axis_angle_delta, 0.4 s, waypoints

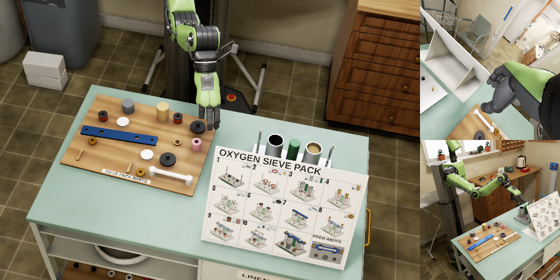R 725 -267 290, 3 2 -100, 96 -30 2, 50, tips 15 14 124, 24 79 125, 6 79 125, -10 41 66. Base. Camera 1705 -697 1500, -58 25 -78, 35 94 4

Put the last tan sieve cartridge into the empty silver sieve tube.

position: -12.8 -2.9 -9.6; rotation: -0.02 0.08 -1.00 12.3; gripper: 5.0; thumb: 0.0 0.0 0.0; index: 0.0 0.0 0.0; middle: 0.0 0.0 0.0; ring: 0.0 0.0 0.0
base: 0.0 0.0 0.0
